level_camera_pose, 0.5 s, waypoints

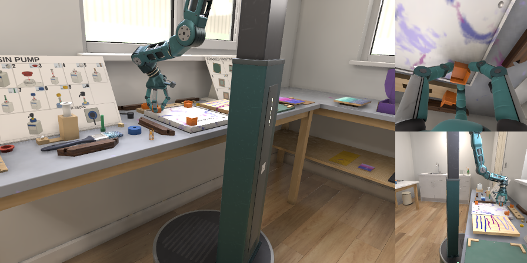R -178 285 1210, 0 100 0, -87 0 -49, 33, tips 0 -25 152, 22 13 152, -21 12 152. Base. Camera 1086, 1 31 95, 100 -5 0
R455571552500600500413500451033t500500500i500500500m500500500 B500500500

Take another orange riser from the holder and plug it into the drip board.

R455571552500600500413500451045t500494500i505503500m494503500
